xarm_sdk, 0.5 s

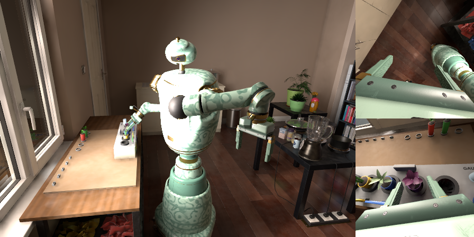R 187 -508 132, 72 -19 -67, -27 -96 -2, 62. L 213 580 392, 0 0 -100, 0 -100 0, 110. Base. Camera 878 970 772, -59 -73 -33, -78 62 1
right.set_servo_cartesian([186.6, -507.8, 131.6, -178.5, -47.9, -16.8])
right.set_gripper_position(481)
left.set_servo_cartesian([212.5, 580.1, 392.3, -179.8, 0.2, 0.0])
left.set_gripper_position(850)
base.move(0.0, 0.0, 0.0)

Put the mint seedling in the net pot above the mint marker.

right.set_servo_cartesian([193.9, -513.2, 195.1, -178.5, -47.7, -17.1])
left.set_servo_cartesian([212.7, 580.0, 392.3, -179.8, 0.2, 0.0])
base.move(0.1, 0.0, 0.0)
